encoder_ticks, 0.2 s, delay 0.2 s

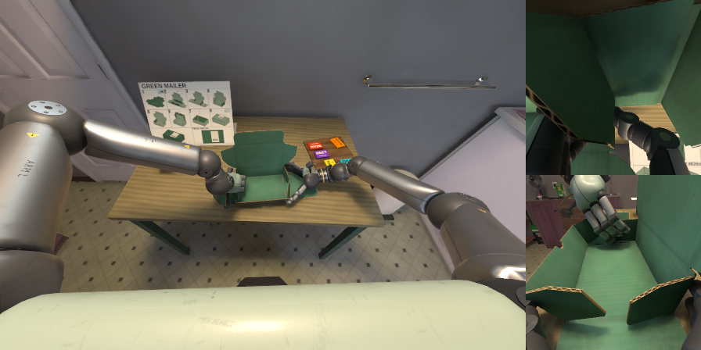R joints 48 43 -73 70 -42 49 112, 542 -103 838, -2 97 -26, 100 2 3, 126, tips 0 -93 134, 23 94 134, 0 90 136, -23 90 136. L joints 92 28 -124 113 -46 -44 65, 557 105 834, 57 -6 -82, 17 98 4, 0, tips 0 2 140, 23 -17 147, 0 -12 144, -23 -16 146. Torso joints 741. Base. Camera 128 -3 1459, 59 -2 -80, -3 -100 0
2595,2542,1222,2846,1571,2606,3319,126,0,-93,134,23,94,134,0,90,136,-23,90,136,3098,2362,635,3328,1520,1546,2791,0,0,2,140,23,-17,147,0,-12,144,-23,-16,146,741,0,0,2048

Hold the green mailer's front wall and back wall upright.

2597,2534,1225,2841,1570,2598,3327,126,0,-91,135,23,97,132,0,82,142,-23,78,145,3091,2355,631,3319,1519,1552,2785,0,0,-15,129,23,-9,145,0,7,134,-23,-16,146,740,0,0,2048
